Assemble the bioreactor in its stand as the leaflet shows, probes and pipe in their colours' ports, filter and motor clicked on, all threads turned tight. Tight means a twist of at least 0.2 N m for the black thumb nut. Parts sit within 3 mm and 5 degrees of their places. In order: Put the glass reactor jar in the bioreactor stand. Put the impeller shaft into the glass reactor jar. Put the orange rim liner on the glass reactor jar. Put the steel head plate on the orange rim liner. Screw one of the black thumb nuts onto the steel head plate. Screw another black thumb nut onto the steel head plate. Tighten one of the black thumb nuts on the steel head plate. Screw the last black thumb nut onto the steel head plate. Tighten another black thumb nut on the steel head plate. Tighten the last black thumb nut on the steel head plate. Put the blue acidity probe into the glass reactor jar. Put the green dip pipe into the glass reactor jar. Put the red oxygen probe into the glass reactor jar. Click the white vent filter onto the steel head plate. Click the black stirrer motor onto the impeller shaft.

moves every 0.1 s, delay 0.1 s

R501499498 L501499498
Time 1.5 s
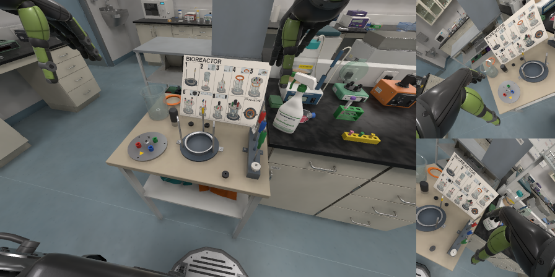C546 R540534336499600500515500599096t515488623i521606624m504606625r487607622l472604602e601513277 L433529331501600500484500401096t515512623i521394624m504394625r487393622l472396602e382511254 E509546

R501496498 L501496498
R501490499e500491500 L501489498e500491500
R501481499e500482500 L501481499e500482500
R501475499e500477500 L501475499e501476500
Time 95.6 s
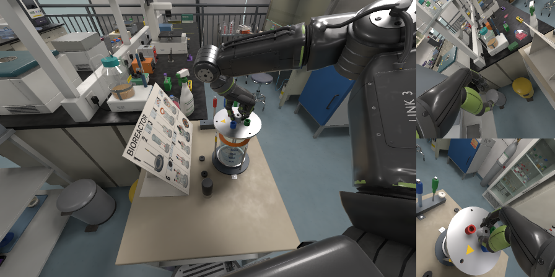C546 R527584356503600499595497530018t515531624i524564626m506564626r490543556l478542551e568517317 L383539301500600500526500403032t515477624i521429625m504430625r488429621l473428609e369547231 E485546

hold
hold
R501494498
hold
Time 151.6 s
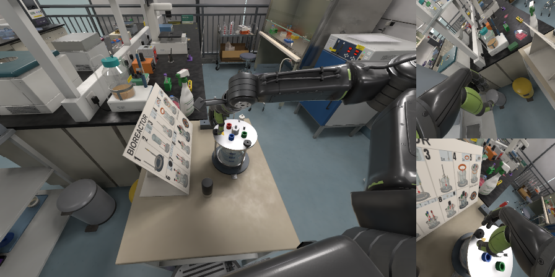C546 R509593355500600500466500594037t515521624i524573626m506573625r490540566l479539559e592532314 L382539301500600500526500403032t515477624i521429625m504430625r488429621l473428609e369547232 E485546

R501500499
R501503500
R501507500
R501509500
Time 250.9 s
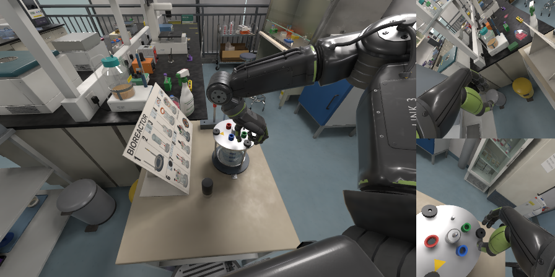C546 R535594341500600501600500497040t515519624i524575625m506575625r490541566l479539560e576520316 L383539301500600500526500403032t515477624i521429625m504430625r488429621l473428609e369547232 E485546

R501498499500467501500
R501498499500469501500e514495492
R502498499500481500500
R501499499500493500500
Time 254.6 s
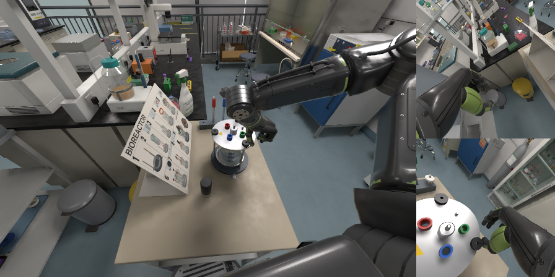C546 R545599342500600500591500542035t512523624i524573625m506573625r490541566l479539560e591523311 L382539301500600500526500403032t515477624i521429625m504430625r488429621l473428609e368547232 E485546

R504491498t516475497
R497488500t512482497e499492497
R493486501501499501500t509487498
R483490501501489500500t508494499
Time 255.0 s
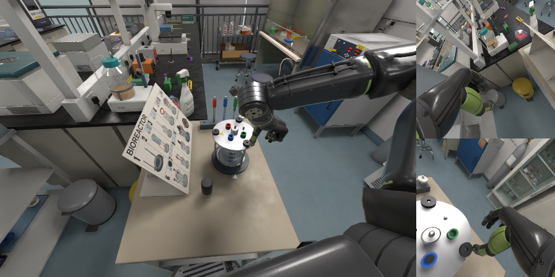C546 R548596341500600500590500543057t525501624i524573625m506573625r490541566l479539560e593521309 L382539302500600500525500403032t515477624i521429625m504430625r488429621l473428609e368547232 E485546

R476496499500478500500t492516501
R473499499500472500500t487521501
R474499499500473500500t489519500
R485500498500483501500
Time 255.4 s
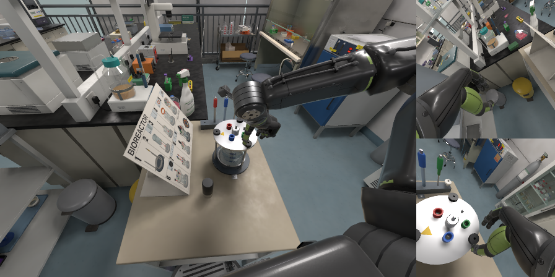C546 R539594341501600500572499569044t519514625i524573625m506573625r490541566l479539560e591520310 L383539301500600500526500403032t515477624i521429625m504430625r488429621l473428609e369547232 E485546

R495500499
Rt499502500
hold
R502499499
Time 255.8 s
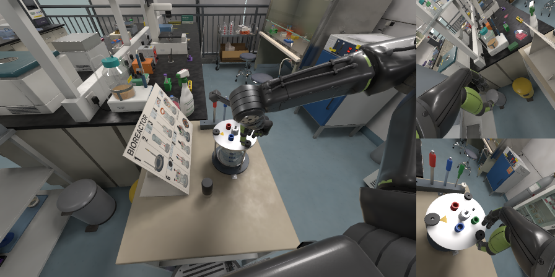C546 R535594341500600500565500576037t515521624i524573625m506573625r490541566l479539560e591520310 L382539301500600500526500403032t515477624i521429625m504430625r488429621l473428609e369547232 E485546

hold
hold
hold
R501503498
R501507497500500499500e496499502
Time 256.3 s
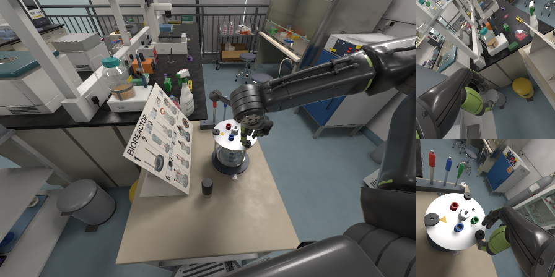C546 R536595341500600500565500576037t515521624i524573625m506573625r490541566l479539560e591520310 L382539301500600500526500403032t515477624i521429625m504430625r488429621l473428609e369547232 E485546

R501509498
R501508499
R501508499
R501507499
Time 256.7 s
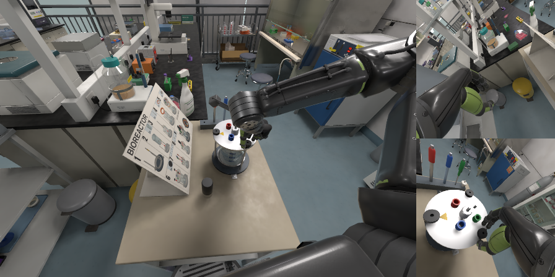C546 R536598341501600500565500576037t515521624i524573625m506573625r490541566l479539560e589521311 L382539301500600500526500403032t515477624i521429625m504430625r488429621l473428609e369547232 E485546

hold
hold
hold
Rt500512500i500490500m500489500
hold
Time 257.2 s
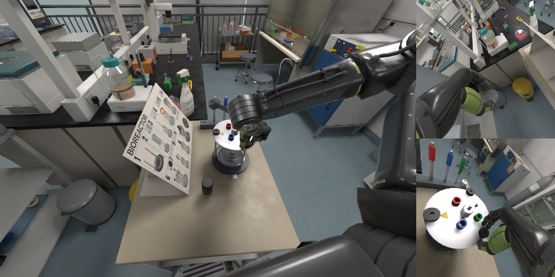C546 R536599341501600500565500576036t515521624i524572625m506572625r490541566l479539560e589521312 L382539301500600500526500403032t515477624i521429625m504430625r488429621l473428609e369547232 E485546

Rt500512500i500489500m500488500
Rt500502499i500501500m500499499
Rt501516494i499495498m500493496r500500498l500501498
Rt503529487i498489495m500487492r500500497l500500497
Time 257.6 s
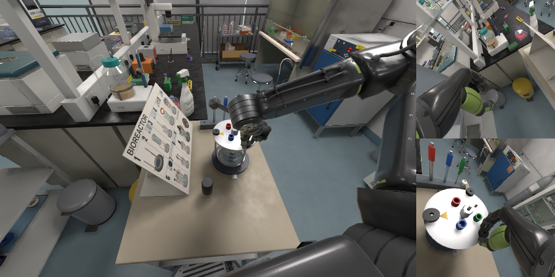C546 R536599341501600500565500576020t515530624i524565625m506565625r490541565l479539559e589521312 L382539301500600500526500403032t515477624i521429625m504430625r488429621l473428609e369547232 E485546

Rt504534484i498484494m500483492
Rr500500497l501500497
Rt503533485i497483494m499482492r500500497
Rl501501498
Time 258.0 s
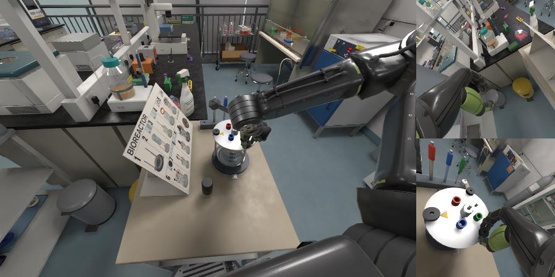C546 R536600341501600500565500576018t516532624i524564625m507565625r491540561l479539555e589521312 L382539301500600500526500403032t515477624i521429625m504430625r488429621l473428609e369547232 E485546

Rr499500497l500500498
hold
Rt503534484r500501497l500500498
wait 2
R501499499500507500500r499501499l500501499
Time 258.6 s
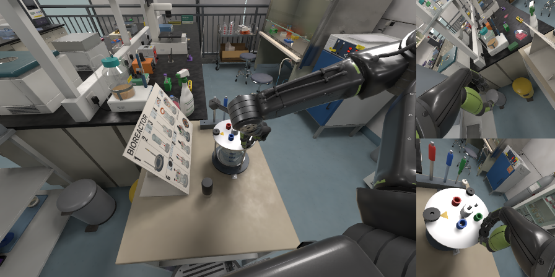C546 R536600341501600500565500576018t516532624i524564625m506564625r490541557l479540552e589521312 L382539301500600500526500403032t515477624i521429625m504430625r488429621l473428609e369547232 E485546

R501499499500516500500
R501499500500522500500
R502498499501525500500r500501499l500501499
R502498498501524500500e484498506
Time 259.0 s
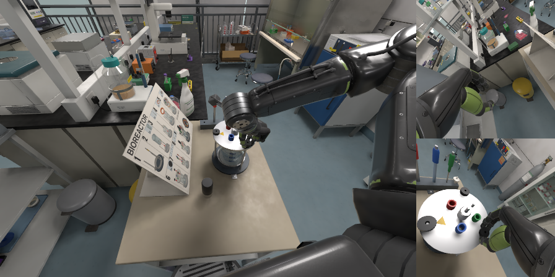C546 R535600341500600500582500558017t511532623i524563624m506565625r490542557l478541552e583522315 L382539301500600500526500403032t515477624i521429625m504430625r488429621l473428609e369547232 E485546

R502499498500520500500
R503498497499511500500t512533485m499480491
R503498497499504500500
Rt515533485i497486495
